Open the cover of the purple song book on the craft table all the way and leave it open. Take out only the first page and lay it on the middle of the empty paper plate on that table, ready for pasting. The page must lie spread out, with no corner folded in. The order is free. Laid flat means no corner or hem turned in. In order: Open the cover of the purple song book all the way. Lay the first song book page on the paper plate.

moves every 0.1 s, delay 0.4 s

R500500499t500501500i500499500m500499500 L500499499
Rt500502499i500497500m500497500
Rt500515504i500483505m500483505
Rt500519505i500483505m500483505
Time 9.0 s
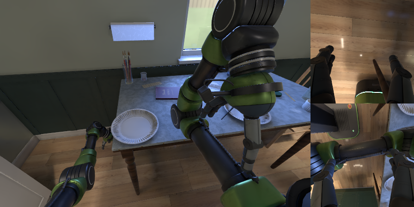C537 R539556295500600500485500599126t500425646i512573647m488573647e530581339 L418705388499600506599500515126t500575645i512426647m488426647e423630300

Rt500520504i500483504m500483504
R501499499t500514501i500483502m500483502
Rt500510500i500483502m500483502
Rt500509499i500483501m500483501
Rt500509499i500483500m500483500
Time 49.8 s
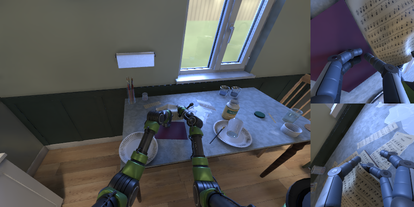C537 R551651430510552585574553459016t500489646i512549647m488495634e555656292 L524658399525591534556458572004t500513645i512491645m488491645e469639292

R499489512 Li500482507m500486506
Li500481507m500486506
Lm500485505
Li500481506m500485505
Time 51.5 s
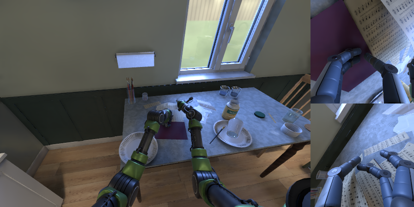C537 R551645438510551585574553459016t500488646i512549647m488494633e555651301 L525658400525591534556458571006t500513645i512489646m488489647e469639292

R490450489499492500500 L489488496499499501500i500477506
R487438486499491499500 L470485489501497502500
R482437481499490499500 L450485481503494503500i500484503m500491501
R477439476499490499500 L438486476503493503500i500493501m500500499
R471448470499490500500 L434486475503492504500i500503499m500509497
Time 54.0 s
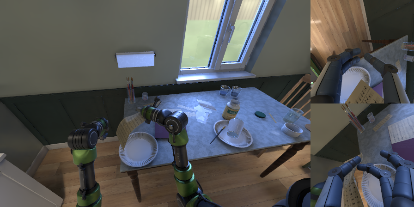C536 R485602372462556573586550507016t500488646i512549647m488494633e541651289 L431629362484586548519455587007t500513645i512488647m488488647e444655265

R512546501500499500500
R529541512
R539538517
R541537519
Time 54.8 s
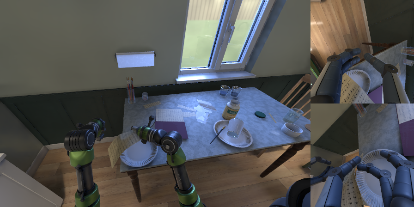C536 R481625363456557569586550514016t500488646i512549647m488494633e547658269 L428628360481586547518456588007t500513645i512488647m488488647e443655265

R520527508
R513520505
R507511502
hold
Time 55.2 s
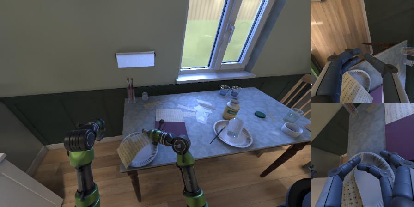C536 R493637369455557569585550514016t500488646i512549647m488494633e553660263 L428628360481586547518456588007t500513645i512488647m488488647e443655265

R501500500
hold
hold
hold
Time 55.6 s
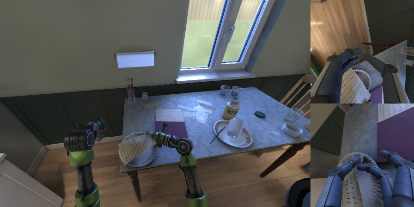C536 R497644371456557569585550514016t500488646i512549647m488494633e554660260 L428628360481586547518456588007t500513645i512488647m488488647e443655265

hold
R500498498 L501500499
hold
hold
L501499499
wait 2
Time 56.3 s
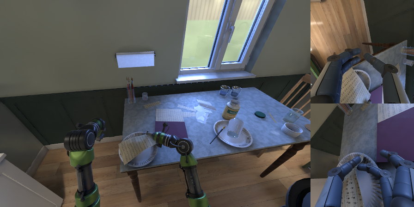C536 R497643371456557569586550514016t500488646i512549647m488494633e554660260 L428628360481586547518456588007t500513645i512488647m488488647e443655265

hold
R500497499t500480499i500479500m500532513
R500495499t500476498i500485500m500544514
R501494499t500474498m500541512
R501495499t500489500m500521503
R504495500t500498501m500505500
R507494501m500499499
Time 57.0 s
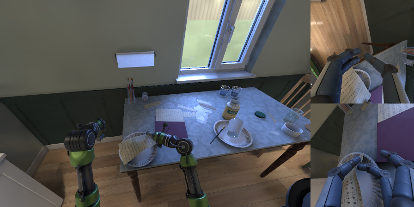C536 R497643370456557569586550514019t500485646i512545647m488498636e554660260 L428628360481586547518456588007t500513645i512488647m488488647e443655264

R516491504m500498499
R525487506t500501500
R531477508
R533466508
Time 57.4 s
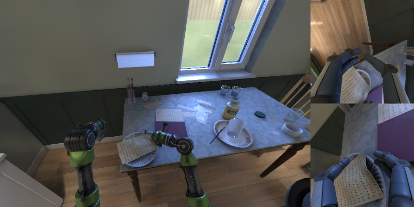C536 R498642370456557569586550514055t500463645i512535647m488536647e554660260 L428628360481586547518456588007t500513645i512488647m488488647e443655264

R529454507
R524449505
R515460503
hold
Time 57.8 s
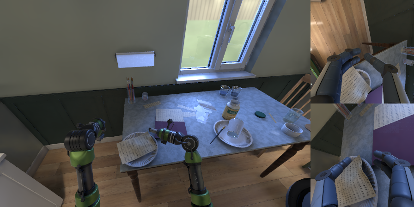C536 R506636373455557569585550514053t500465646i512535647m488534646e555659266 L428628360481586547518456588007t500513645i512488647m488488647e443655264

hold
hold
hold
hold
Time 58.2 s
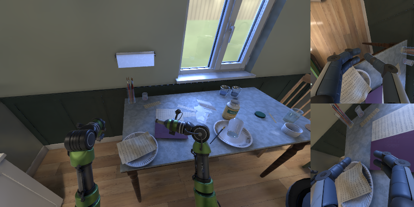C536 R513622375456557569585550514053t500465646i512535647m488534646e555657276 L428628360481586547518456588007t500513645i512488647m488488647e443655264

hold
hold
hold
hold
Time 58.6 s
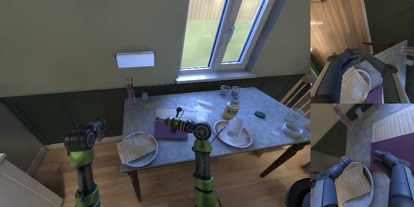C536 R513621375456557569586550514053t500465646i512535647m488534646e555657276 L428628360481586547518456588007t500513645i512488647m488488647e443655264

hold
hold
hold
hold
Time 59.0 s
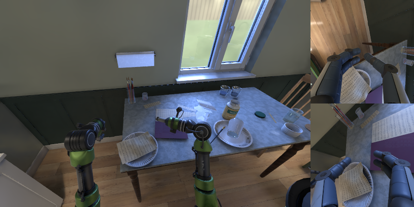C536 R513621375456557569586550514053t500465646i512535647m488534646e555657276 L428628360481586547518456588007t500513645i512488647m488488647e443655264

hold
hold
hold
hold
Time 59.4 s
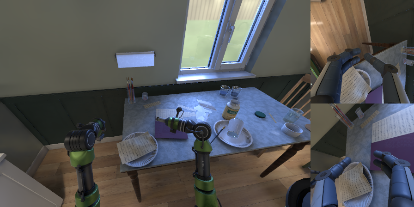C536 R513621375456557569586550514053t500465646i512535647m488534646e555657276 L428628360481586547518456588007t500513645i512488647m488488647e443655264

done
